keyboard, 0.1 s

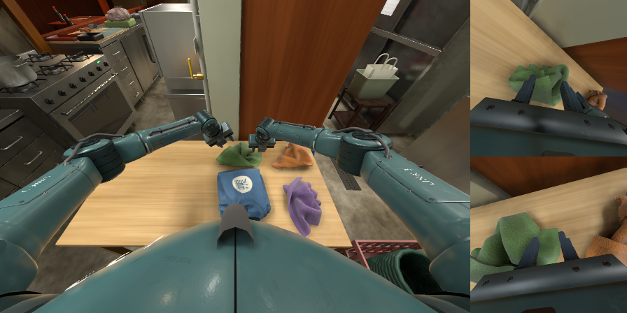R 115 558 535, 0 93 37, 100 0 0, 39. L -40 497 524, 29 86 43, 86 -43 28, 49. Base. Head 0 49. Camera 1408, 0 75 66, 100 0 0

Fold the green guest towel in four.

R> f1 L> k1 q3 l1
